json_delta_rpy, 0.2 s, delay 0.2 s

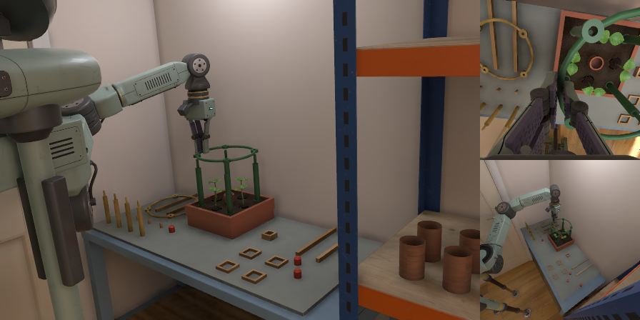R 792 53 236, 0 0 -100, -9 -100 0, 7. Base. Camera -314 -734 543, 83 50 -25, 50 -87 -7

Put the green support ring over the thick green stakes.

{"arm": {"position": {"x": -0.1, "y": 0.1, "z": -4.7}, "rotation": {"roll": 0.1, "pitch": 0.2, "yaw": -0.2}}}
